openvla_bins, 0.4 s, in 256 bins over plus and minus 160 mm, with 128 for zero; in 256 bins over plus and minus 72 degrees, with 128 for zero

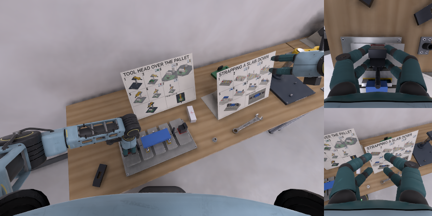R 389 -145 470, -7 -30 95, 100 -7 5, 24, tips 19 -20 131, 19 20 131, -19 20 131, -19 -20 131. L -176 197 713, -25 60 76, -37 -78 50, 25, tips 19 20 131, 19 -22 131, -19 -21 131, -19 20 131. Base. Head 0 57. Camera 1587, 0 -54 -84

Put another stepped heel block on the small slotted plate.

128 128 128 128 128 128 54 128 128 128 128 128 128 128 128 128 128 128 128 128 130 131 128 128 128 69 128 151 137 128 95 146 128 94 146 128 160 145 128 128 128 128 128
